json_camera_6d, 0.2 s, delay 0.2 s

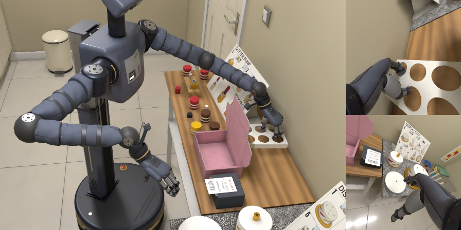R -41 243 1275, 1 79 61, 92 23 -31, 96, tips 15 -12 123, 21 106 124, 4 106 125, -13 107 122, -28 104 102. L 451 86 1693, 2 74 67, -71 -46 54, 38, tips 15 -19 124, 23 -73 126, 6 -73 125, -10 -42 57, -22 -41 52. Base. Camera 1187, 4 -78 -62
{"right": {"position": [-0.041, 0.243, 1.275], "rotation": [0.381, -0.564, 0.733, 0.925, 0.227, -0.306], "gripper": 0.096, "thumb": [0.015, -0.012, 0.123], "index": [0.021, 0.106, 0.124], "middle": [0.004, 0.106, 0.125], "ring": [-0.013, 0.107, 0.122], "little": [-0.028, 0.104, 0.102]}, "left": {"position": [0.451, 0.086, 1.693], "rotation": [-0.705, 0.486, -0.516, -0.708, -0.460, 0.535], "gripper": 0.038, "thumb": [0.015, -0.019, 0.124], "index": [0.023, -0.073, 0.126], "middle": [0.006, -0.073, 0.125], "ring": [-0.010, -0.042, 0.057], "little": [-0.022, -0.041, 0.052]}, "base": [0.000, 0.000, 0.000]}

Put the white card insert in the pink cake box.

{"right": {"position": [-0.041, 0.243, 1.275], "rotation": [0.381, -0.563, 0.733, 0.925, 0.227, -0.306], "gripper": 0.096, "thumb": [0.015, -0.012, 0.123], "index": [0.021, 0.106, 0.124], "middle": [0.004, 0.106, 0.125], "ring": [-0.013, 0.107, 0.122], "little": [-0.028, 0.104, 0.102]}, "left": {"position": [0.459, 0.007, 1.631], "rotation": [-0.639, 0.525, -0.562, -0.769, -0.420, 0.481], "gripper": 0.023, "thumb": [0.016, -0.028, 0.123], "index": [0.023, -0.068, 0.125], "middle": [0.007, -0.068, 0.124], "ring": [-0.010, -0.041, 0.057], "little": [-0.021, -0.041, 0.052]}, "base": [0.000, 0.000, 0.000]}
